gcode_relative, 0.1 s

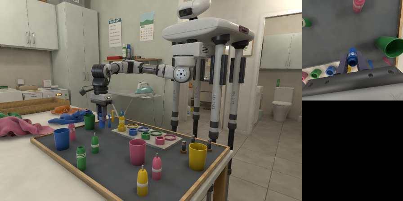R 720 -103 97, 0 1 -100, 15 -99 0, 26. Base. Camera 1090 669 333, -65 -74 -17, -75 66 2

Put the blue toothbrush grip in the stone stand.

G91 G1 X-13.3 Y14.9 Z6.4 A0.0 B0.0 C0.0 S22.1
